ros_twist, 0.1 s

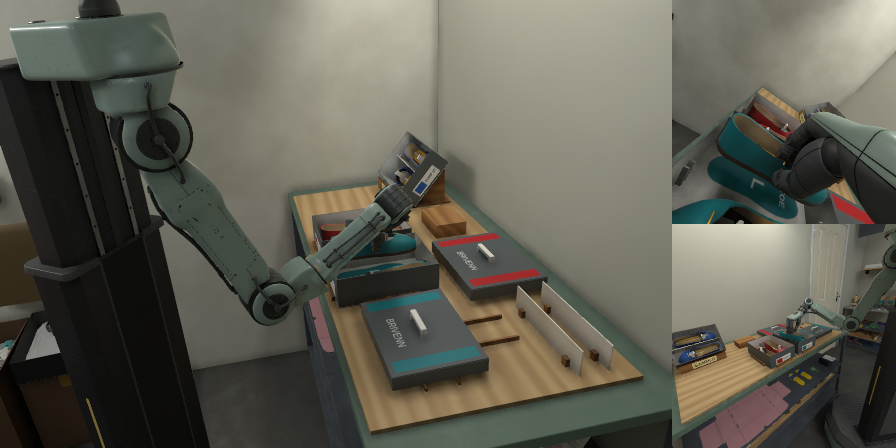R 262 527 119, -14 23 -96, -45 85 27, 0, tips 20 46 148, 31 64 150, 8 64 149, -14 51 67. Base. Camera 732 -659 767, -40 82 -41, 91 41 -7

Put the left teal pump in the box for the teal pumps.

twist: {linear: {x: 0.000, y: 0.001, z: -0.109}, angular: {x: 0.00, y: 0.00, z: 0.00}}
gripper: {position: 0.000}
thumb: {thumb_x: 0.000, thumb_y: 0.000, thumb_z: 0.000}
index: {index_x: 0.000, index_y: 0.000, index_z: 0.000}
middle: {middle_x: 0.000, middle_y: 0.000, middle_z: 0.000}
ring: {ring_x: 0.000, ring_y: 0.000, ring_z: 0.000}
cmd_vel: {linear: {x: 0.000, y: 0.000}, angular: {z: 0.00}}
